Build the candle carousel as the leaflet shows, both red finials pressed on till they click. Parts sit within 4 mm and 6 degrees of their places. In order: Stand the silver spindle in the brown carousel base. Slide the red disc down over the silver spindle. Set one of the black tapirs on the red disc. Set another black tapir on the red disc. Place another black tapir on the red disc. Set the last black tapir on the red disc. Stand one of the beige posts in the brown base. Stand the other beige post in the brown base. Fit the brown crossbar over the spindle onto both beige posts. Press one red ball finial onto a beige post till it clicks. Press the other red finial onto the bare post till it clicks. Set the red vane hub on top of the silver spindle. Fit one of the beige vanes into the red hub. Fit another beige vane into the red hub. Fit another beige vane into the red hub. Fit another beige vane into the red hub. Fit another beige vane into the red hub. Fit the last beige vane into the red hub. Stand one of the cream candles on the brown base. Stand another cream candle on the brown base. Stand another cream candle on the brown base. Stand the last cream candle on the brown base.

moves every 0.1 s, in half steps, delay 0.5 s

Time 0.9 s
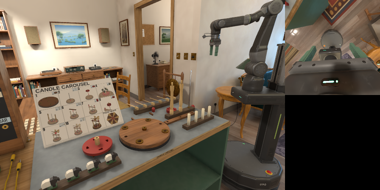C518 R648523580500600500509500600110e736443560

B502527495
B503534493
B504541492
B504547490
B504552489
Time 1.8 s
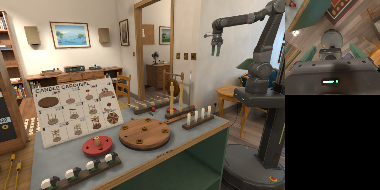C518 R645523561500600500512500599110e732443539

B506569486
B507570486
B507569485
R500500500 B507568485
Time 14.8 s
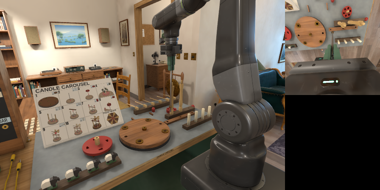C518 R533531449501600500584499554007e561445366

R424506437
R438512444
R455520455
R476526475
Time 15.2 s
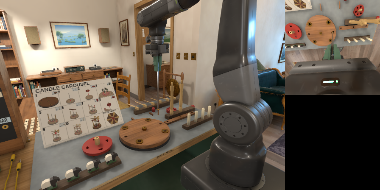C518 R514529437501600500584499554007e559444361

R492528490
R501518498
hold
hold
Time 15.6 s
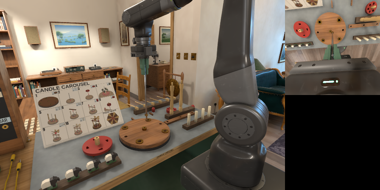C518 R500532425501600500584499554007e557444358

hold
hold
hold
R503500502
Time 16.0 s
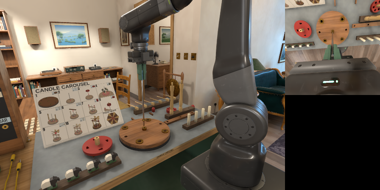C518 R499537424500600500584500554007e556445359

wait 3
R501504498
R502508497
R502512497
R501512498
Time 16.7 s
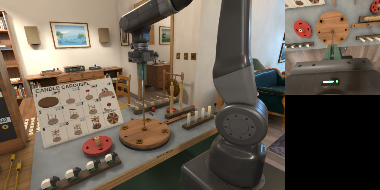C518 R499537424500600500584500554007e556445359

R502514501
R503518499
R501520498
R501520498
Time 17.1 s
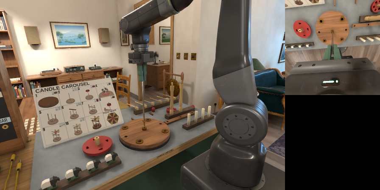C518 R499539424500600500584500554007e556445359

R501522498
R503520499
R503512499
hold
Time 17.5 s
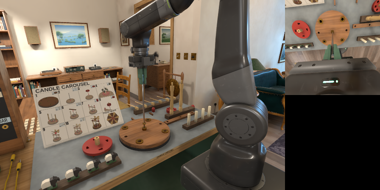C518 R499543424500600500584500554007e554445360

hold
R501500498500500500519
hold
hold
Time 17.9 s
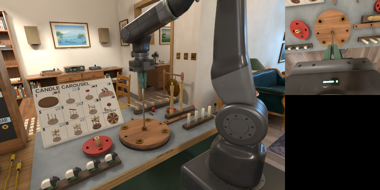C518 R499547424500600500584500554007e553445362

hold
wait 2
R500486500
R500462500
R500444500500502500500
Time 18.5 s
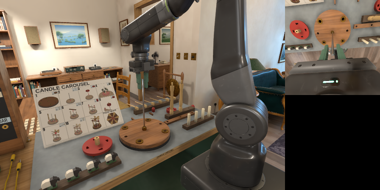C518 R499547424500600500584500554026e553445362

R498436496498504499500
R484446492497508498500
R467468489495512497500
R450500485490520494500
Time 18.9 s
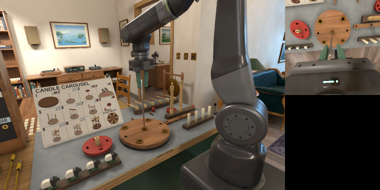C518 R499543424500600500584500554026e554445361

R436532478484528492500
R431554475478538493505
R436566474475546494500
R445570475473552495509
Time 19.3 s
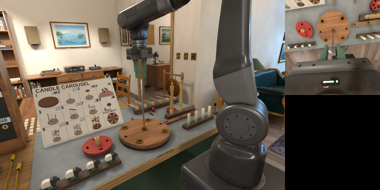C518 R495532422502600498587500549026e554445360

R451570476469554497500
R456566479468552501504
R458564480471552505500
R461566480471552508503
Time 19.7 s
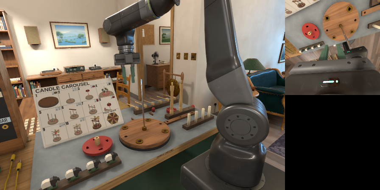C518 R481543417505598481597500523031e539450368

R461572480473550509500
R457578482474548512500
R455582481477546514500
R456584479483540513500
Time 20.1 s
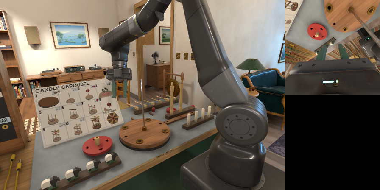C518 R470558413493591459598500482039e529456378

R456582477486530510500
R458570476492522509500
R465550478496514507500
R477526483498508503500
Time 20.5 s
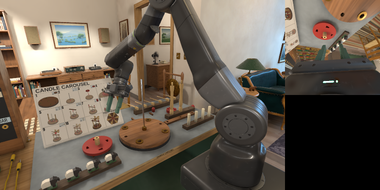C518 R460576409469580449585500448042e522463387

R491508492
hold
hold
hold
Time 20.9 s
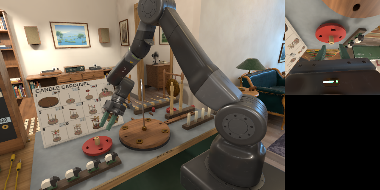C518 R450591404455574450575500433042e513471392

R492514490501500503500
R482530479
R479536473499498502500
R479532473
R486524481
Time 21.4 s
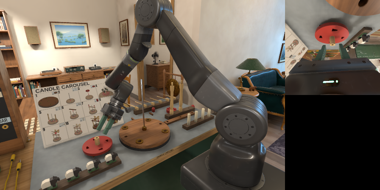C518 R449592403454574450574500432042e512472392

R491516487
R497506493
hold
R503498499
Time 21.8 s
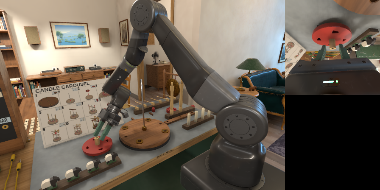C518 R444600398454573449574501433042e506477392

R503498499500500500460
R503498499500500500460
R503498499500500500460
hold
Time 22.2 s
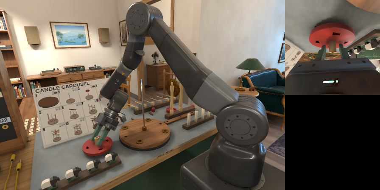C518 R443602396454573449574501433042e504478392

R503498499500500500470
hold
R503490499
R504476500
R509456508
R519442519
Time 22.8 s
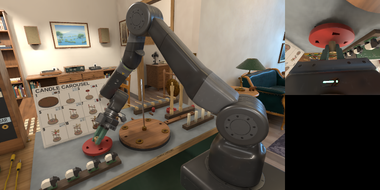C518 R443602396454573449574500433020e504478392

R528430530
R535422539
R539418544
R541418547
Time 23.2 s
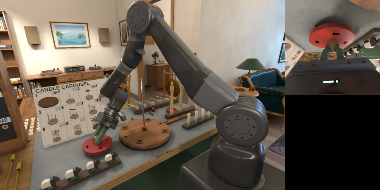C518 R443599396454573449574500433020e507475391

R543420548
R543424548
R543426551
R545426552
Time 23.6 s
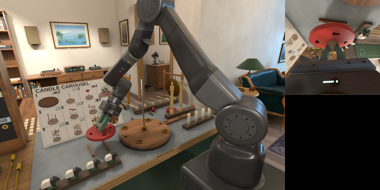C518 R449583404454573449574500433020e518466389

R545426552
R545426552
R545426552
R543424548
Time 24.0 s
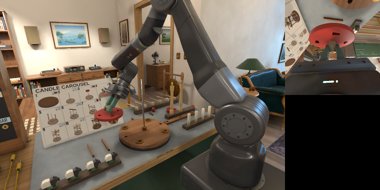C518 R458566415454573449574500433020e529460388

R540420545
R540420542
R533428533
R525444523
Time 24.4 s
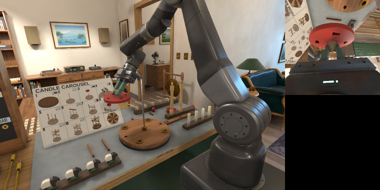C518 R468550427454573449574500433020e538457388

R516466512
R507486504
hold
hold
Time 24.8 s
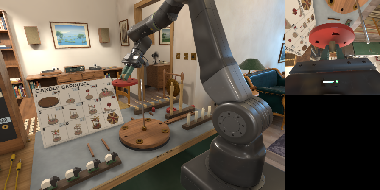C518 R477533437454573449574500433020e543455388

hold
hold
hold
R500498496
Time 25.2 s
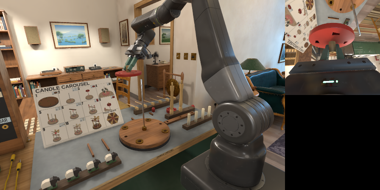C518 R480527440454573449574500433020e545454388

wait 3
R520500480
R538500458
R551498442
R554498437
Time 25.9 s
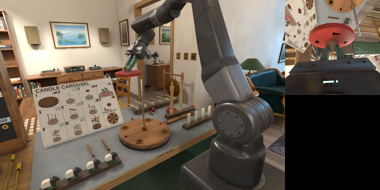C518 R479527439454573449574500433020e545454388

R552500441
R544500450
R528504468
R514506485
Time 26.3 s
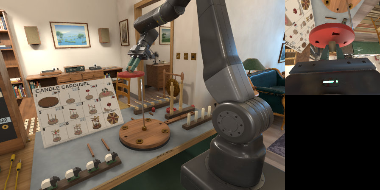C518 R486527432454573449574501433020e550451381

R506510494
R501512498
R501514498
R503518499
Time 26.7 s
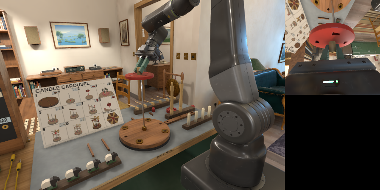C518 R495528421454573450574501433020e556447372

R506528502
R507536504
R507540504
R505546503
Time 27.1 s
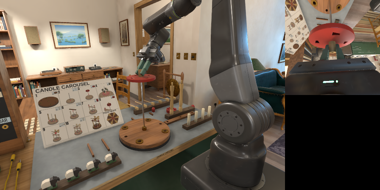C518 R496531421454573449574500433020e556447372

R504564500
R501582498500500500500
R501592498
R501594498
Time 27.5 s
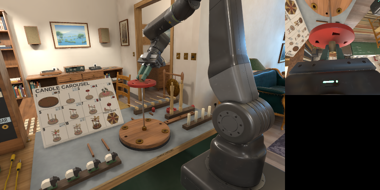C518 R497538422454573449574500433020e554448376

R501596498
R501596498
R501596498
R501594498
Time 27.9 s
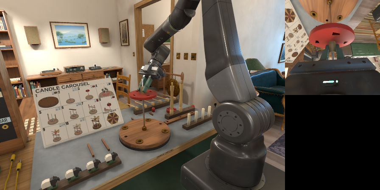C518 R497555422454573449574500433020e549452385

R501578498
R501560498
R502540497
R502524497
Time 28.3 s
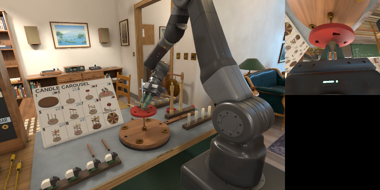C518 R497577422454572449574500433020e542460398

R501510498
hold
hold
R499500497500500500518
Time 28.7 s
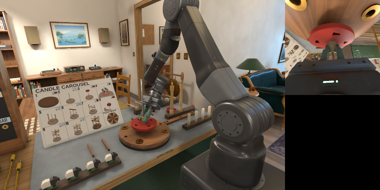C518 R497592422454573449574500433020e537467407

hold
hold
R501500498
R503498499
R511482509
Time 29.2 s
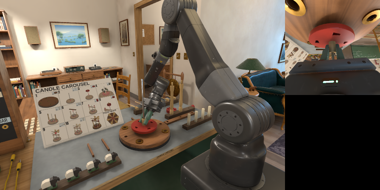C518 R497593422454573449574500433020e536468408

R520466520
R527464522
R530470517
R541470502
